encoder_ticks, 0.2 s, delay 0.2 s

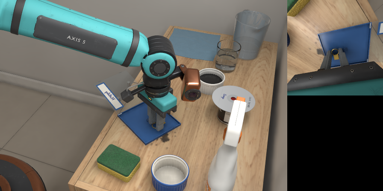R joints 20 6 108 0 66 -33, 655 -213 20, 0 0 -100, -23 97 0, 23. Camera 365 -780 669, 31 69 -65, 91 -41 -1
2272,2117,3274,2048,2799,1672,23

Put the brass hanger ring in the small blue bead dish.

2308,2103,3228,2034,2851,1467,19
